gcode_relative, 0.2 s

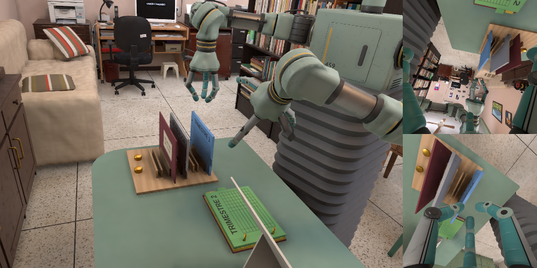R 472 -254 236, 0 0 -100, -95 31 0, 25, tips 0 -21 147, 18 10 147, -17 11 147. L 495 -12 264, -31 -65 -69, 85 14 -51, 142, tips 0 104 131, 90 -52 133, -90 -52 133. Base. Camera 1059 447 567, -57 -68 -46, -78 62 7

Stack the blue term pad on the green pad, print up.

T1 G91 G1 X0.0 Y0.0 Z0.0 A0.0 B0.0 C0.0 S24.7
T2 G91 G1 X-8.9 Y-10.3 Z22.1 A-5.3 B-0.3 C-5.6 S142.1
